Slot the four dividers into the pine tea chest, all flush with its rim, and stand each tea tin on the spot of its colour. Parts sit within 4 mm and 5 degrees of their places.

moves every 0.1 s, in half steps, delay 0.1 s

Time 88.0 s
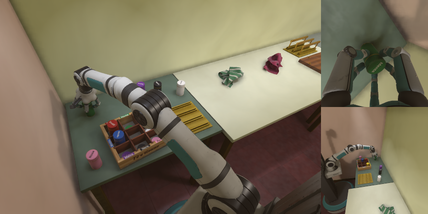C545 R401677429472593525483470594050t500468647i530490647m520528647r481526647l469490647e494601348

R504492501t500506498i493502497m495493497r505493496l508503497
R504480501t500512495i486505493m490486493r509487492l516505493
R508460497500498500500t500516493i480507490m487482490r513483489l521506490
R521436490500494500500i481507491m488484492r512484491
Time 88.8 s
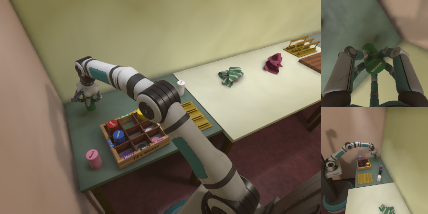C545 R409662426471593523478470593046t500469646i529490646m519526646r482524646l471490646e502587343

R594472455500494500500
R595480453498494498500
R597486452498494498500
R598492454500494500500
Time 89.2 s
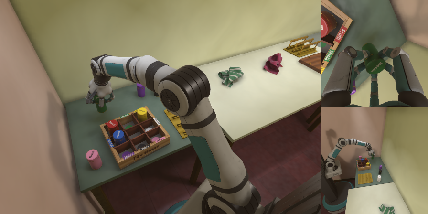C545 R431656415470593522473470592046t500469646i529490646m519526646r482524646l471490646e520567330

R596494455500494500500
R594496455
R588498456498496498500
R575502464
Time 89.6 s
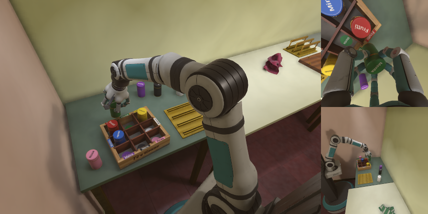C545 R451655406469593521470469590046t500469646i529490646m519526646r482524646l471490646e534558320

R558506472
R538508483500500500500m489485493l519505492
R521506490500498500500
R510502496
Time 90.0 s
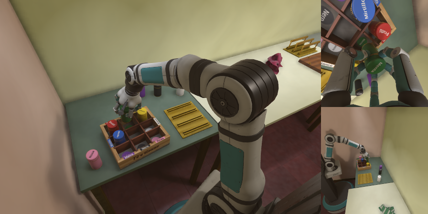C545 R461657400468593521469469590046t500469646i529490646m519526646r482524646l471490646e538556315

hold
hold
R502510500497500494500
R502524500494500491500
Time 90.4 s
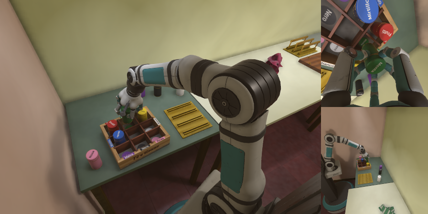C545 R462657400469593520468470590046t500469646i529490646m519526646r482524646l471490646e538556316

R502540500
R502546500l520504491
R502544500
R502536500
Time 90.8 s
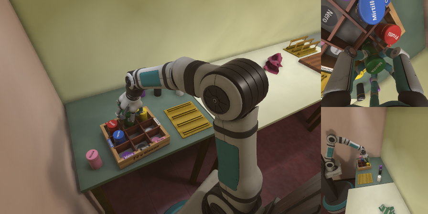C545 R462665400472594518467473591046t500469646i529490646m519526646r482524646l471490646e535557319

R502526500
R502518500t500511495i486506494m492489495r509488494l515504493
R502512500t500504498i495502498m497496498r503496498l505501498
R502508500t500499500i501500500m501500500r500501500l499500500
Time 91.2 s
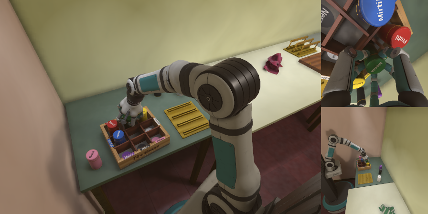C545 R462672400472594518467473591046t500469646i529490646m519526646r482524646l471490646e533559322

hold
Rt500499500i501500500m501500500r500501500
Rm500501500l500499500
Rt500497500i502499500m501502500r498502500l498499500
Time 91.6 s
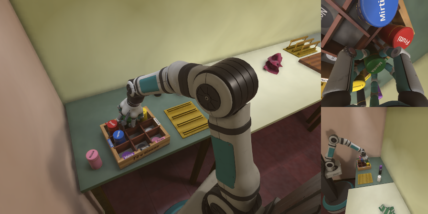C545 R462673400472594518467473591050t500467647i531489646m520527646r481526647l469489647e533559322

Rt500496500i504499500m502504500r497503500l496498500
Rt500497500m502503500r498503500
Rt500498500r498503500l497499500
R502494500i502500500m501500500l498500500
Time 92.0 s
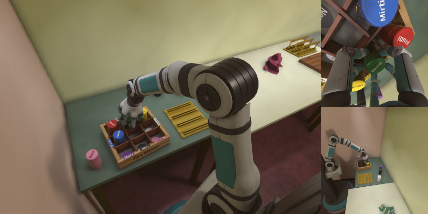C545 R462673400472594518467473591057t500463647i534489646m522530646r479528647l466488647e533559322

R502482500m500499500r499502500
R502462500
R505442503500502500500
R511434514500508500500
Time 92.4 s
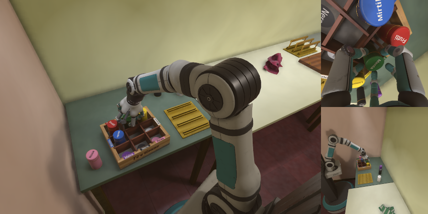C545 R462668400472594518467473591059t500463647i535488646m522530646r478530647l464488647e535558319

R523446541500516500500
R536464567500520502500m500501500
R543484584500524502500
R548494591502528500500
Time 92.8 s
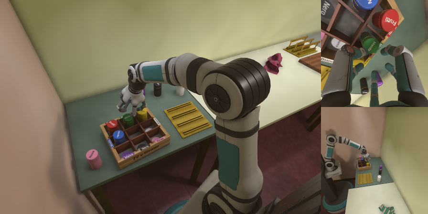C545 R467658411474594521478473594059t500463647i536488646m522530646r477531647l464488647e536558322

R549498593502528500500
R551496593502528502500
R550498591502526502500
R548498591502526502500
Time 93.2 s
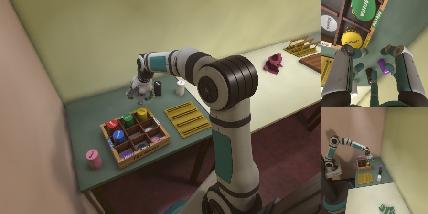C545 R477657431478594526498472596060t500463647i536488646m522531646r477531647l464488647e535562332

R549498593502524500500
R549498593504524499500
R548500591504524501500
R548500591502522502500
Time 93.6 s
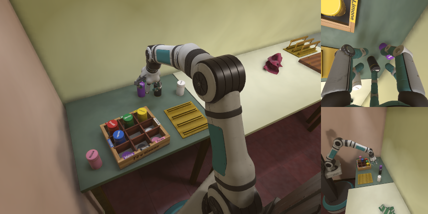C545 R487658451483594531515471595060t500463647i536489646m522531646r477531647l464488647e535569343

R546504589502522502500
R540514580504520501500
R533526561504516499500
R523532541502510500500
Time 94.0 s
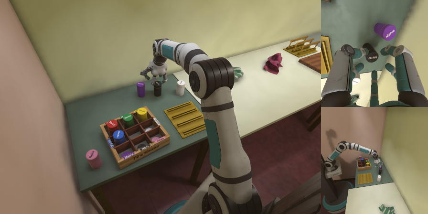C545 R496660469487593534530471591060t500463647i536489646m522531646r477531647l464488647e535578355

R512528520502506500500
R503518506
hold
hold
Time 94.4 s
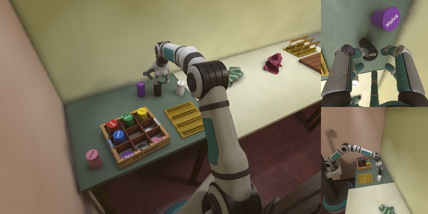C545 R498665474489593535533470589060t500463647i536489646m522531646r477531647l464488647e535580357

hold
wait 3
R499498496
hold
hold
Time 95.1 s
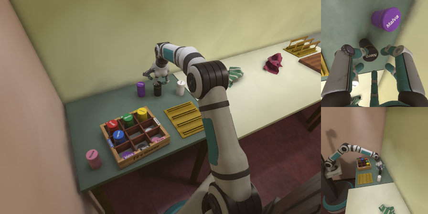C545 R498666473489593536533470589060t500463647i536489646m522531646r477531647l464488647e535580357

hold
R502516498
R502532498
R502540498
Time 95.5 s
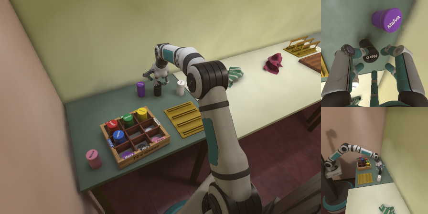C545 R498669473489593535533470589060t500463647i536489646m522531646r477531647l464488647e534581358

R502536498
R502528498
R502518498t500502500i499500500m500499500r501499500l502501500
R500512498t500505500i496501500m498496500r503496500l505502500
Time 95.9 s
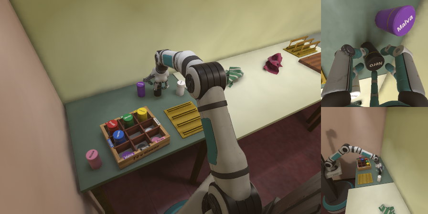C545 R498675473489593536533470589060t500463647i536489646m522531646r477531647l464488647e534582359

R500510498
Rt500505500i496501500m497497500r503496500l505502500
Rt500505500i496501500m497497500r503496500l505502500
Rt500501500i496501500m500501500r503496500l501500500
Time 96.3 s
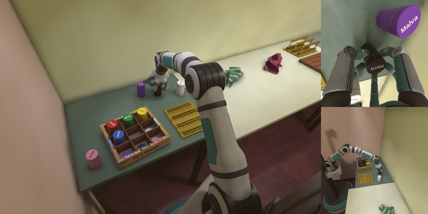C545 R498677473489593536533470589050t500469647i531490647m521529647r481526647l469490647e534583360

Rt500499500i496502501r501500500
R502496498t500504499i497501499m497496498r503496498l505502498
R502484498t500510496i490503495m492488495r507490495l513505495
R502466498t500515494i482506491m487483492r512483491l520507491
R498436490t500515493i481507490m487483491r513482490l521507490
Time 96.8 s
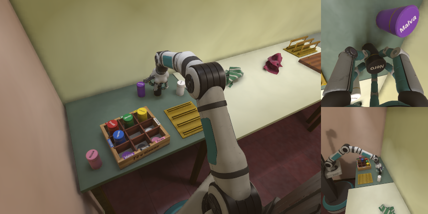C545 R498674473489593536533470589047t500470646i529490646m520527646r481525647l471491647e534582359

R497416474t500514494i482507491m488484492
R492410453500498500500
R489418435500494500500
R486432419500492500500
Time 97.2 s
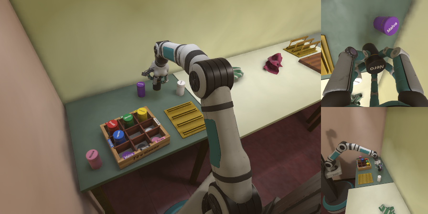C545 R497659466489593536532470590046t500470646i528490646m520527646r481525646l471491646e535575352

R486444407500492500500
R485458401500492500500
R484466397498492500500
R482476396498490500500
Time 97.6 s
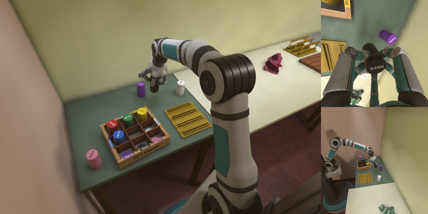C545 R494649447486592535527469591046t500470646i528490646m520527646r481525646l471491646e538563336

R482480396498488500500
R482486396500488500500
R483490393500488500500
R483494393498488500500
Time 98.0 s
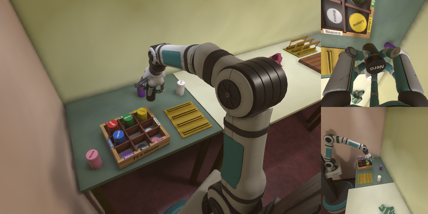C545 R489645422483592534518469593046t500470646i528490646m520527646r481525646l471491646e544555314

R484494395498486500500i483507492m487485492r514484490l520506490
R484498395498484500500
R483500393498484500500
R484506395498482500500
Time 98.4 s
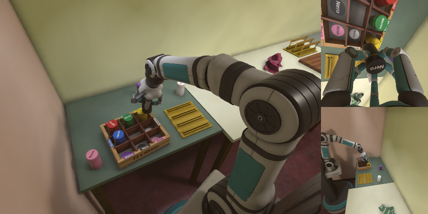C545 R485645399479593532508469595046t500470646i529490646m520527646r482525646l471491646e551552299

R482510396498480500500
R482518400498480500500
R485526405498482500500
R489536425498484500500
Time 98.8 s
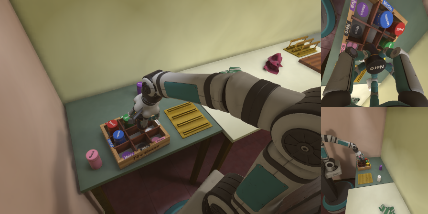C545 R481649377475593528495469595046t500470646i529491646m520527646r482525646l471491646e559552289

R491540449500488500500
R495536472
R500524490
R502512498498498500500
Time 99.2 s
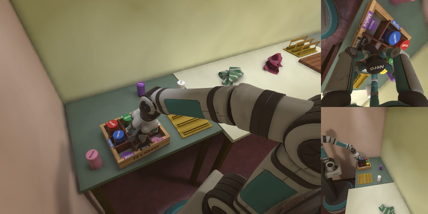C545 R480656370474593527490469595046t500470646i529490646m520527646r482525646l471491646e561553288

hold
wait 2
Rt500514494i484507493
R502498502
R503500504
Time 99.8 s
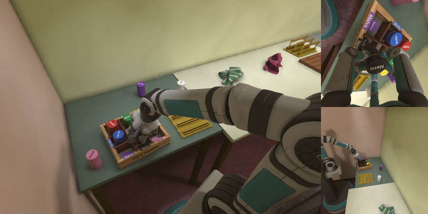C545 R480657370474593526489470595046t500470646i529491646m520527646r482525646l472491646e560552289

hold
hold
hold
R502510500498500498500
R502524500495500495500
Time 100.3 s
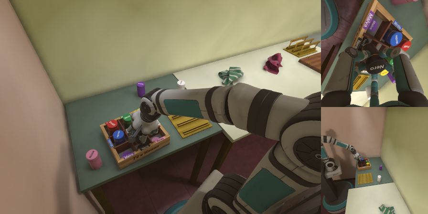C545 R480657370474593526489470595046t500470646i529491646m520527646r482525646l472491646e560552289

R502540500
R502548500498500498500
R502546500
R502536502
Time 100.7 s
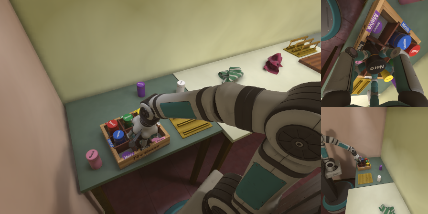C545 R480666370477594524488473595046t500470646i529491646m520527646r482525646l472491646e556552294

R502524502
R502518500t500511496i488505495m490489495r511488494l516504493
R502514500t500504499i496502499m497496499r504496498l506501498
R502510500t500499500i501500500m500500501r500501500l499500500
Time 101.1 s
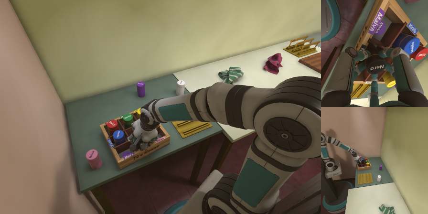C545 R480672370476594524488473595047t500470646i529490646m520527646r482525646l472491646e553552297

R502506500m500501500
Rt500499499m500500499r500500499
Ri500500499m500500499r500500499l499500500
Rt500497500i502499500m501502499r498502500l497499500
Rt500494500i506498500m503504500r497504500l494497500
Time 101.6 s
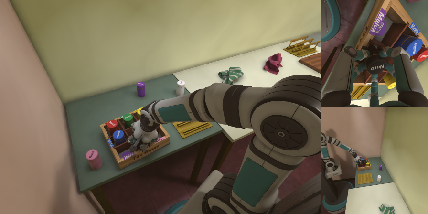C545 R480673370476594524488473595051t500468646i531490646m521529646r481527646l470490647e552552298

Rm503505500r497504500l494498500
Rt500496500i504499500m502503500l496499500
R502494500t500498501m500501500r499501500l499500500
R502480500t500498501m499499500
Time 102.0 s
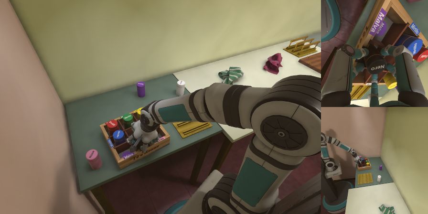C545 R480673370476594524488473595061t500463646i536488646m524533646r478531646l464488647e552552297

R502464502
R506450509500502500500m498498500
R512444522500506500500
R527458550500514500500
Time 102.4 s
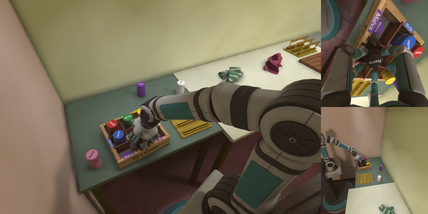C545 R481665371477594524489473596061t500462647i536488646m523532646r477531646l464488647e556552293

R540476576500522502500
R549490595502526502500
R554494600502526500500
R554496600502526500500
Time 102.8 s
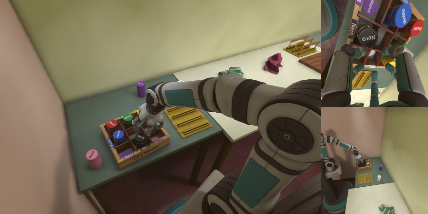C545 R489660388480594528504472596060t500462647i536488646m522531646r477531646l464488647e552552298

R554498600502524500500
R554500602502522500500
R554500602502522500500
R554500600502520500500
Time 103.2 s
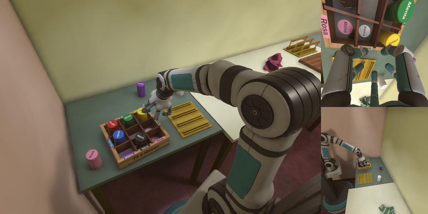C545 R500660409485594531521472594060t500462647i536488646m522531646r477531646l464488647e548553310

R554498600502518500500
R554498600504518499500
R554500600504518499500
R554500598502516500500
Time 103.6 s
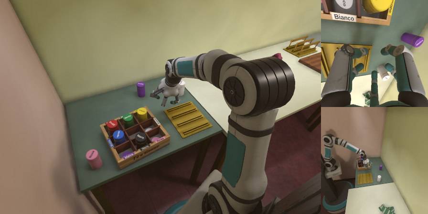C545 R510660428489594533532472590060t500462647i536488646m522531646r477531646l464488647e546556321

R552498599502514500500
R552498599502514500500
R554500598504514499500
R554502598504512499500
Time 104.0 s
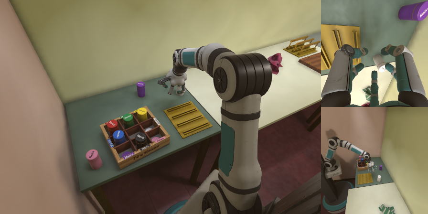C545 R521660450492593535542471586060t500462647i536488646m522531646r477531646l464488647e546562336

R551506595502512502500
R543512582502510502500
R533516563502508500500
R523518537
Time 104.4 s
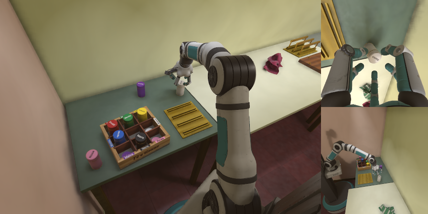C545 R532663472495593536550471582060t500462647i536488646m522531646r477531646l464488647e547574354

R511516516
R503508504
R500500500502500500500
R500498498
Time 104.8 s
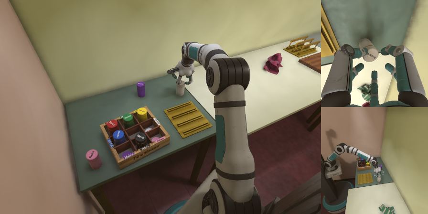C545 R535666476496593537550470581060t500462647i536488646m522531646r477531646l464488647e548576356

hold
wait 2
R499496496
R499496494
hold
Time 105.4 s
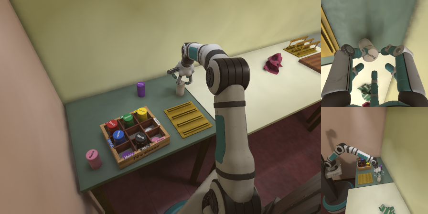C545 R535666476496593537550470581060t500462647i536488646m522531646r477531646l464488647e548576356

hold
R500500498
R500514498
R502530500
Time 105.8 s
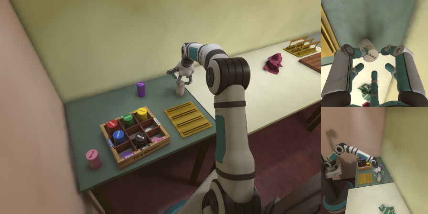C545 R534666475496593537550470581060t500462647i536488646m522531646r477531646l464488647e548576356

R502538500
R502536498
R499528496
R500518498t500502500i499500500r501499500l502500500
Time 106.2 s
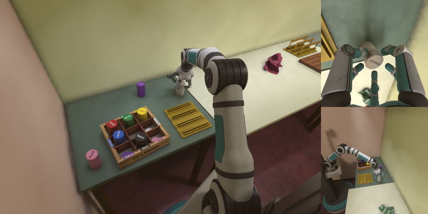C545 R535674475496593537550470581060t500462647i536488646m522531646r477531646l464488647e547578358

R500512498t500506500i496501500m498497500r503496500l505501500
R502508498
Rt500506500i496501500m498497500l505502500
Rt500505500i496501500m498497500r503496500l505502500
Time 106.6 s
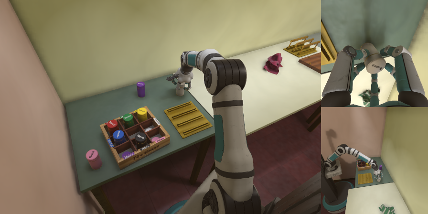C545 R535677475496593537550470581052t500467647i533489646m521529646r480527646l468489647e547579359

R500498498t500500499i496501500m501500500l505502500
Rt500499499i496501500r503496500l500500499
R500496498t500502499i501500500m500499500r500499500l502500499
R500484498t500508498i493503497m494493497r505493497l509503496
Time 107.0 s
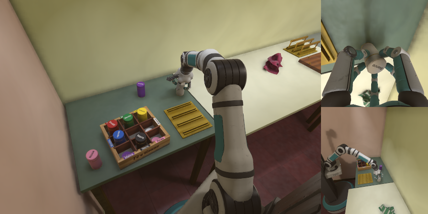C545 R535677475496593537550470581051t500467646i531490647m522530647r481526647l470490647e547579359

R499466496t500513496i486505494m490486494r509487493l517505493
R491442481t500515494i480507491m487483492r513483490l520507491
R479428461500496500500
R465430439500492500500
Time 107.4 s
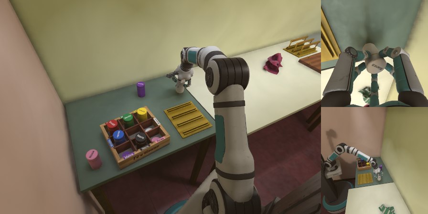C545 R532667472496593537549470581046t500471646i529490646m520527646r482524646l472491646e547574353

R456446422500490500500t500514494
R452460411500490500500
R449470407500488500500
R447478408500488500500
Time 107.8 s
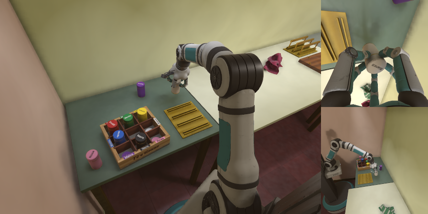C545 R524658457493593537544469584046t500471646i529490646m520527646r482524646l472491646e546565342

R447484408498488500500
R447488408498486500500
R449490405498484500500
R449492405500484500500
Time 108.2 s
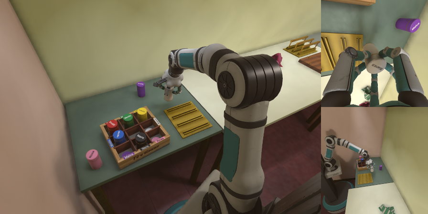C545 R511655434489593536534469589046t500471646i529490646m520527646r482524646l472491646e546557323

R447494408500484500500
R447496408498482500500
R449498407498480500500
R449500407498480502500
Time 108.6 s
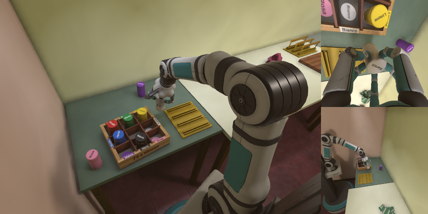C545 R500655415485593535522469592046t500471646i529490646m520527646r482524646l472491646e548553309

R452502411498480502500
R458502422498482500500
R465504437500486500500
R477506459500490500500
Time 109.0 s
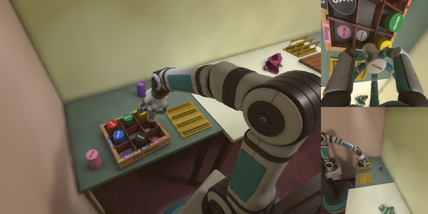C545 R491656399481593532511469595046t500471646i529490646m520527646r482524646l472491646e550552302

R488506476498494500500
R496504490
hold
R502498500m489484492r513485491
